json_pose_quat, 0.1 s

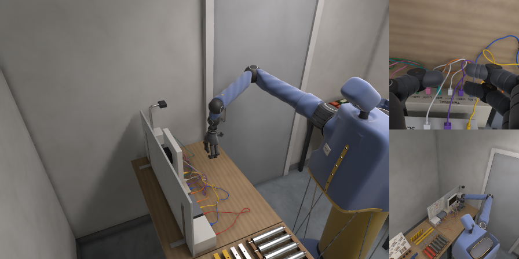R 695 -450 204, 10 3 -99, -24 97 0, 29, tips 0 -26 159, 15 25 160, -15 25 160. Base. Camera 1004 971 1389, -12 -82 -56, -99 17 -3
{"arm": {"position": [0.695, -0.450, 0.204], "rotation": [0.053, -0.119, 0.991, 0.008], "gripper": 0.029, "thumb": [0.000, -0.026, 0.159], "index": [0.015, 0.025, 0.160], "middle": [-0.015, 0.025, 0.160]}, "base": [0.000, 0.000, 0.000]}

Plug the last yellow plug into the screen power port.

{"arm": {"position": [0.694, -0.452, 0.205], "rotation": [0.049, -0.115, 0.992, 0.007], "index": [0.015, 0.025, 0.161]}}
